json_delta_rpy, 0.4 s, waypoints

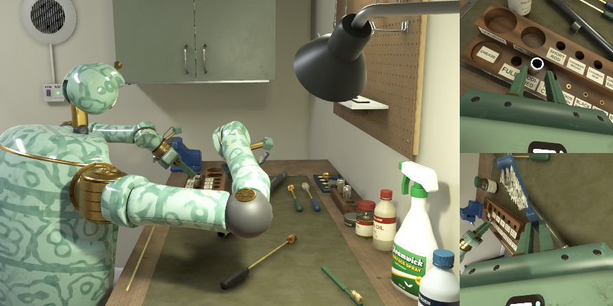R 516 -120 1050, 50 54 -67, 15 -82 -55, 12. L 548 296 980, 70 -18 -69, -26 -97 0, 33. Base. Camera -162 -1233 1397, 48 85 -20, 87 -50 -1

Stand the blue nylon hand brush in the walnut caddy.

{"right": {"position": {"x": 2.7, "y": 93.2, "z": 21.7}, "rotation": {"roll": -18.1, "pitch": -13.6, "yaw": 20.1}, "grip": 0.00}, "left": {"position": {"x": -0.1, "y": 0.3, "z": 0.0}}, "base": {"forward": 0.0, "left": -0.1, "turn_left": 0.0}}
